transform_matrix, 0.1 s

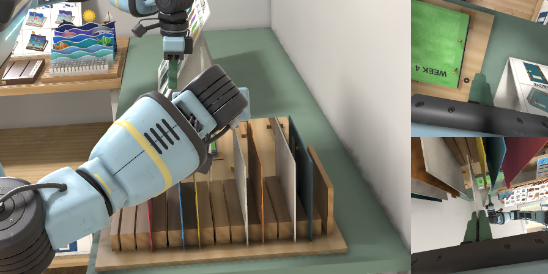R 493 -159 238, 0 91 -42, -100 0 0, 2. L 435 379 119, -9 0 -100, 0 100 0, 0. Base. Camera 446 -1199 628, 4 92 -38, 100 -6 -5
right matrix: -0.005 -1.000 0.002 0.493 -0.425 0.004 0.905 -0.159 -0.905 0.004 -0.425 0.238; gripper: 0.002
left matrix: -0.996 0.000 -0.091 0.435 0.001 1.000 -0.004 0.379 0.091 -0.004 -0.996 0.119; gripper: 0.000
base: 0.000 0.000 0.000

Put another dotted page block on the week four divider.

right matrix: -0.005 -1.000 0.007 0.493 -0.266 0.008 0.964 -0.141 -0.964 0.002 -0.266 0.281; gripper: 0.000
left matrix: -0.996 0.001 -0.089 0.435 0.001 1.000 -0.004 0.379 0.089 -0.004 -0.996 0.119
